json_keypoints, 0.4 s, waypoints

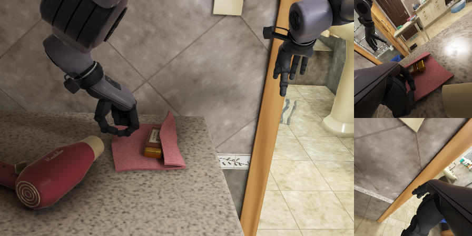R 620 57 106, 0 0 -100, 100 0 0, 96, tips 15 -12 123, 26 105 124, 5 106 125, -16 106 122, -40 102 103. L 374 418 26, 0 0 -100, -33 94 0, 0, tips 12 -42 107, 21 -53 108, 5 -43 70, -11 -41 63, -27 -38 56. Camera -462 206 506, 89 9 -44, 14 -99 8
{"right": {"points": [620.2, 57.1, 226.3, 562.2, 57.1, 106.3, 678.2, 57.1, 106.3], "thumb": [15.0, -12.0, 123.1], "index": [25.9, 105.4, 124.4], "middle": [5.0, 106.3, 125.3], "ring": [-16.1, 106.2, 121.7], "little": [-39.7, 102.0, 103.2]}, "left": {"points": [373.4, 417.3, 146.0, 370.7, 427.3, 26.0, 377.3, 408.5, 26.0], "thumb": [11.7, -42.1, 107.4], "index": [21.4, -52.7, 108.0], "middle": [5.0, -43.2, 70.1], "ring": [-11.5, -40.9, 62.6], "little": [-27.2, -37.9, 56.4]}}

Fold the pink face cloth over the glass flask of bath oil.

{"right": {"points": [620.2, 57.0, 226.3, 562.2, 57.0, 106.3, 678.2, 56.9, 106.3]}, "left": {"points": [374.0, 414.8, 148.7, 367.9, 434.0, 28.7, 380.9, 396.6, 28.6], "thumb": [13.7, -22.2, 109.1], "index": [22.9, -71.0, 109.3], "middle": [5.0, -43.5, 73.7], "ring": [-11.5, -40.4, 65.7], "little": [-27.3, -37.2, 59.0]}}
